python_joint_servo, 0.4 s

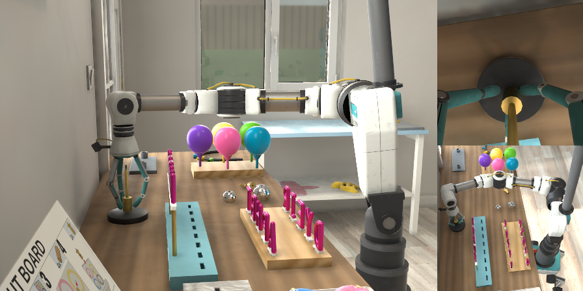R joints 96 7 -85 38 -95 92 -35, 737 -8 45, 0 0 -100, -41 -91 0, 34, tips 0 -23 199, 20 11 200, -21 12 199. Torso joints 249. Base. Camera 283 1389 493, 13 -97 -19, -99 -13 0
arm.servo_j([1.678, 0.123, -1.478, 0.663, -1.661, 1.608, -0.608])
arm.gripper.move(0.034)
arm.move_thumb(0.000, -0.023, 0.199)
arm.move_index(0.020, 0.011, 0.200)
arm.move_middle(-0.021, 0.012, 0.199)
torso.move(0.249)
base.move(0.000, 0.000, 0.000)

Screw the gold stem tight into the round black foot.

arm.servo_j([1.677, 0.122, -1.473, 0.659, -1.662, 1.610, -0.212])
arm.gripper.move(0.021)
arm.move_thumb(0.000, -0.016, 0.199)
arm.move_index(0.017, 0.010, 0.199)
arm.move_middle(-0.014, 0.008, 0.199)
